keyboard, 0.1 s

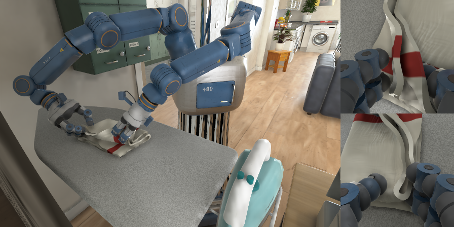R -315 323 553, 76 61 -22, -46 28 -84, 18, tips 0 -23 117, 16 18 119, -16 19 119. L -160 323 502, -65 76 -6, 20 24 95, 18, tips 0 23 116, 16 -18 119, -15 -19 119. Camera 1254, -2 46 89, 100 4 0

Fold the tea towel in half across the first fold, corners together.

R> r10 z33 L> r10 z32 thumb 0 1 -1 index 0 -1 0
